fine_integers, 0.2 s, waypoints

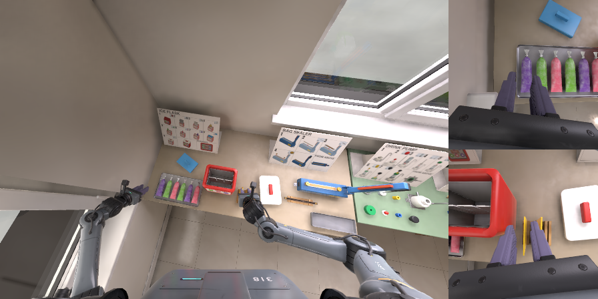R 298 -113 239, 47 2 -88, 3 -100 -1, 26. L 322 469 180, 50 -18 -85, -34 -94 0, 26. Base. Head 0 69. Camera 216 0 1074, 36 0 -93, 0 -100 0
29771,-11265,23863,-30279,-442,-7641,2607,32159,46866,17976,28891,-5024,8265,2582,0,0,0,11,11986

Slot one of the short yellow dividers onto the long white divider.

30690,-10587,23773,-30687,1393,-7469,2607,32168,46881,17975,28885,-5024,8265,2582,9,-14,1,16,11986
